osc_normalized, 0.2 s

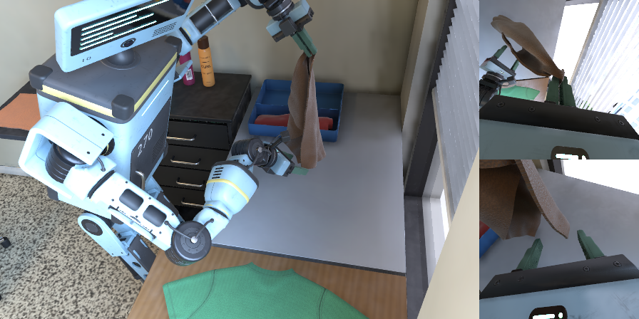R 490 123 135, 54 56 -63, 72 -70 -1, 69. L 515 192 482, 57 0 -82, 82 4 57, 4. Base. Camera 670 -860 1038, -26 71 -66, 96 27 -8

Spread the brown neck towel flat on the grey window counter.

[0.042, 0.038, -0.006, -0.006, 0.003, -0.002, 0.48, 0.000, 0.000, 0.000, 0.000, 0.000, 0.000, 0.96, 0.000, 0.000, 0.000]
